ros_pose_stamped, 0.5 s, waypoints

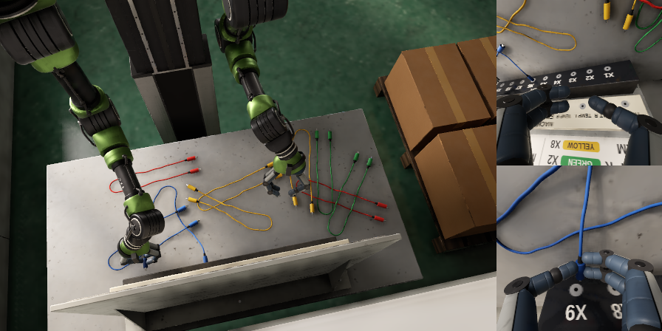R 447 -200 881, 22 3 -97, -10 99 0, 5, tips 0 -10 127, 12 12 130, -12 12 131. L 370 261 1062, 50 -18 -85, 34 94 0, 24, tips 0 21 129, 12 -20 131, -12 -20 131. Base. Camera 694 88 2153, -37 8 -93, 19 98 0
right_pose: {position: {x: 0.4471, y: -0.1996, z: 0.8809}, orientation: {x: -0.051, y: 0.992, z: 0.008, w: 0.113}}
right_gripper: {position: 0.0047}
right_thumb: {thumb_x: 0.0000, thumb_y: -0.0098, thumb_z: 0.1271}
right_index: {index_x: 0.0115, index_y: 0.0117, index_z: 0.1299}
right_middle: {middle_x: -0.0115, middle_y: 0.0123, middle_z: 0.1310}
left_pose: {position: {x: 0.3695, y: 0.2614, z: 1.0618}, orientation: {x: 0.168, y: 0.946, z: -0.048, w: 0.272}}
left_gripper: {position: 0.0238}
left_thumb: {thumb_x: 0.0000, thumb_y: 0.0207, thumb_z: 0.1291}
left_index: {index_x: 0.0115, index_y: -0.0202, index_z: 0.1306}
left_middle: {middle_x: -0.0115, middle_y: -0.0202, middle_z: 0.1306}
base: {forward: 0.0000, left: 0.0000, turn_left: 0.000}

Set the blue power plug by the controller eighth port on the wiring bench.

right_pose: {position: {x: 0.3777, y: -0.3129, z: 0.8867}, orientation: {x: -0.052, y: 0.992, z: 0.003, w: 0.112}}
right_gripper: {position: 0.0000}
right_thumb: {thumb_x: 0.0000, thumb_y: 0.0004, thumb_z: 0.1206}
right_index: {index_x: 0.0115, index_y: 0.0035, index_z: 0.1252}
right_middle: {middle_x: -0.0115, middle_y: 0.0013, middle_z: 0.1248}
left_pose: {position: {x: 0.3689, y: 0.2611, z: 1.0621}, orientation: {x: 0.168, y: 0.946, z: -0.047, w: 0.272}}
left_gripper: {position: 0.0240}
left_thumb: {thumb_x: 0.0000, thumb_y: 0.0210, thumb_z: 0.1292}
left_index: {index_x: 0.0115, index_y: -0.0201, index_z: 0.1310}
left_middle: {middle_x: -0.0115, middle_y: -0.0201, middle_z: 0.1310}
